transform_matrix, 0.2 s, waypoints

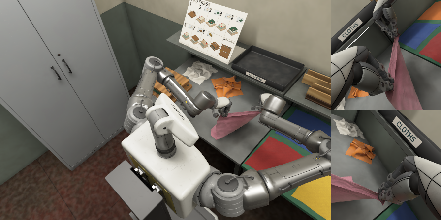R 694 -39 1018, 9 7 -99, 81 57 11, 0, tips 17 42 136, 25 52 135, 8 51 135, -11 46 60. L 543 91 1017, 11 -3 -99, -96 26 -12, 0, tips 17 -42 135, 25 -51 135, 3 -49 134, -11 -46 60. Base. Camera -159 -349 2050, 37 53 -76, 71 -69 -14
right matrix: -0.577 0.812 0.094 0.694 0.817 0.573 0.066 -0.039 -0.001 0.115 -0.993 1.018; gripper: 0.000; thumb: 0.017 0.042 0.136; index: 0.025 0.052 0.135; middle: 0.008 0.051 0.135; ring: -0.011 0.046 0.060
left matrix: -0.259 -0.959 0.114 0.543 -0.966 0.257 -0.027 0.091 -0.003 -0.117 -0.993 1.017; gripper: 0.000; thumb: 0.017 -0.042 0.135; index: 0.025 -0.051 0.135; middle: 0.003 -0.049 0.134; ring: -0.011 -0.046 0.060
base: 0.000 0.000 0.000

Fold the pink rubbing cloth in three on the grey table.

right matrix: -0.485 0.867 0.115 0.690 0.875 0.481 0.063 -0.040 -0.001 0.131 -0.991 1.049; thumb: 0.020 0.068 0.126; index: 0.022 0.043 0.131; middle: 0.006 0.043 0.130
left matrix: -0.349 -0.929 0.123 0.561 -0.937 0.345 -0.049 0.113 0.003 -0.132 -0.991 1.048; thumb: 0.020 -0.065 0.126; index: 0.023 -0.045 0.131; middle: 0.005 -0.042 0.130
